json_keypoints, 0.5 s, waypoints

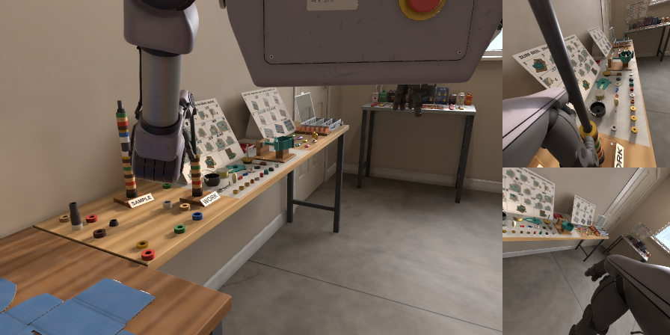R 465 -290 305, 0 0 -100, 100 0 0, 96, tips 15 -12 123, 26 105 124, 5 106 125, -16 106 122, -40 102 103. L 615 308 141, 5 -37 -93, -98 -18 2, 13, tips 16 -26 108, 22 -65 110, 5 -44 68, -12 -42 60, -27 -39 55. Base. Camera -470 116 445, 95 1 -30, 0 -100 -2
{"right": {"points": [464.7, -290.0, 424.7, 406.7, -289.9, 304.7, 522.7, -289.8, 304.7], "thumb": [15.0, -12.0, 123.1], "index": [25.9, 105.4, 124.4], "middle": [5.0, 106.3, 125.3], "ring": [-16.1, 106.2, 121.7], "little": [-39.7, 102.0, 103.2]}, "left": {"points": [609.0, 352.2, 252.6, 598.4, 304.5, 141.7, 631.3, 310.5, 141.1], "thumb": [16.5, -25.7, 108.0], "index": [22.5, -64.5, 109.7], "middle": [5.0, -43.8, 67.8], "ring": [-11.6, -41.7, 60.4], "little": [-27.3, -38.6, 54.6]}, "base": [0.0, 0.0, 0.000]}

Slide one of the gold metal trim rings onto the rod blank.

{"right": {"points": [464.6, -290.0, 424.8, 406.6, -289.9, 304.8, 522.6, -289.8, 304.7]}, "left": {"points": [608.8, 352.1, 252.3, 571.7, 299.6, 142.0, 657.7, 315.3, 140.2], "thumb": [15.2, 10.4, 123.7], "index": [25.5, -104.6, 125.1], "middle": [5.0, -43.7, 74.1], "ring": [-11.5, -40.0, 64.9], "little": [-27.3, -37.6, 59.0]}, "base": [0.2, 0.0, 0.000]}
